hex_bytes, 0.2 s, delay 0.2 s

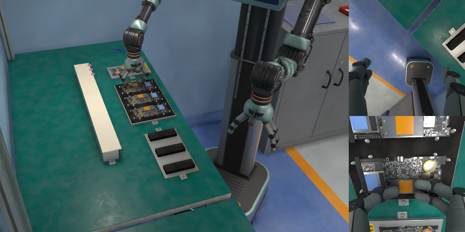R -146 988 1502, 0 100 0, -93 0 -37, 25, tips 0 -22 129, 12 20 131, -12 20 131. L 279 801 929, 0 100 0, -87 0 50, 126, tips 0 75 145, 12 -74 147, -12 -74 147. Base. Camera 1004, 2 61 79, 100 -4 0

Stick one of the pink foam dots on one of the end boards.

80585481176D8027FFCE4800800800800800800800800800800800800800800800000800800800800800800800800800800800800
